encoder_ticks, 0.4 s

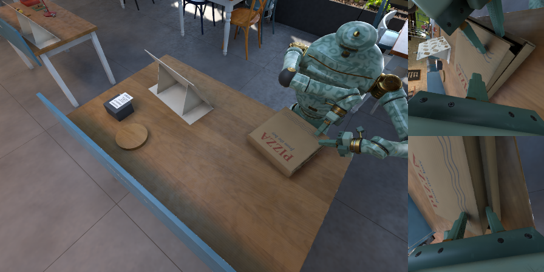R joints 117 -9 -89 96 116 -131 72, 496 95 84, 52 -13 -84, -83 17 -54, 43. L joints 84 48 -52 97 140 -84 67, 578 126 118, 2 -83 -56, -2 56 -83, 0. Torso joints 146. Base. Camera 1366 47 924, -47 -37 -80, -63 78 0
3375,1943,1032,3145,3373,553,2867,43,3004,2591,1456,3152,3637,1096,2810,0,146,0,0,2048

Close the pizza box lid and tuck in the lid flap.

3372,1944,1031,3144,3370,554,2864,43,3002,2581,1452,3147,3630,1094,2804,0,146,0,0,2048
